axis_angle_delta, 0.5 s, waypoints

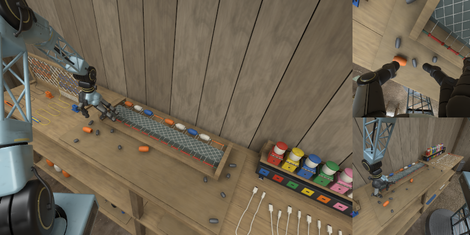R 747 111 124, 1 4 -100, -3 -100 -4, 60, tips 0 -43 176, 30 124 157, 0 40 178, -30 125 157. Base. Camera -111 -324 878, 76 -4 -65, 1 -100 7

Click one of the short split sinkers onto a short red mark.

position: -9.8 7.7 -2.2; rotation: 0.00 0.02 -1.00 35.8; gripper: 6.0; thumb: 0.0 0.0 0.0; index: 0.0 -0.1 0.1; middle: 0.0 0.0 0.0; ring: 0.0 0.0 0.0
base: 0.0 0.0 0.0
